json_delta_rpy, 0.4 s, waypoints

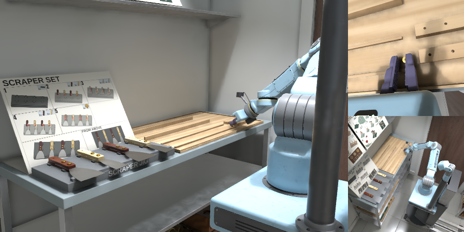R 519 -460 29, 79 1 -61, 1 -100 -1, 13. Base. Camera -248 843 363, 64 -74 -20, -76 -65 0

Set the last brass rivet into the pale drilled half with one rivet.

{"arm": {"position": {"x": -0.3, "y": 1.1, "z": -3.4}, "rotation": {"roll": 0.0, "pitch": 0.0, "yaw": -0.3}}}
